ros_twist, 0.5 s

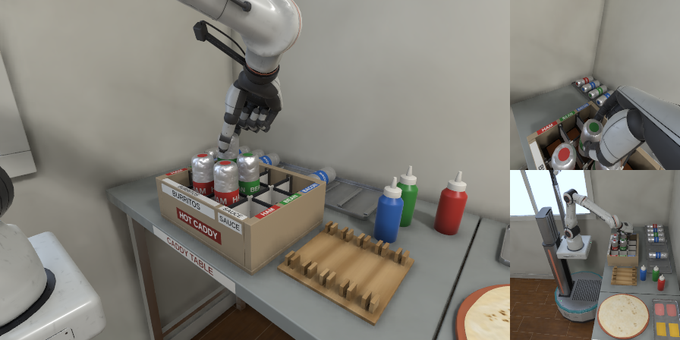R 531 -43 1085, -20 35 -92, 86 50 0, 26, tips 20 34 177, 21 100 178, 9 64 89, -14 61 79, -31 60 72. Base. Camera 96 -541 1263, 67 64 -36, 69 -73 -1

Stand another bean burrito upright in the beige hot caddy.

twist: {linear: {x: 0.000, y: 0.006, z: -0.067}, angular: {x: 0.00, y: 0.00, z: 0.00}}
gripper: {position: 0.012}
thumb: {thumb_x: -0.002, thumb_y: -0.020, thumb_z: 0.005}
index: {index_x: -0.003, index_y: 0.020, index_z: 0.005}
middle: {middle_x: 0.000, middle_y: 0.000, middle_z: 0.000}
ring: {ring_x: 0.000, ring_y: 0.000, ring_z: 0.000}
little: {little_x: 0.000, little_y: 0.000, little_z: 0.000}
cmd_vel: {linear: {x: 0.000, y: 0.000}, angular: {z: 0.000}}
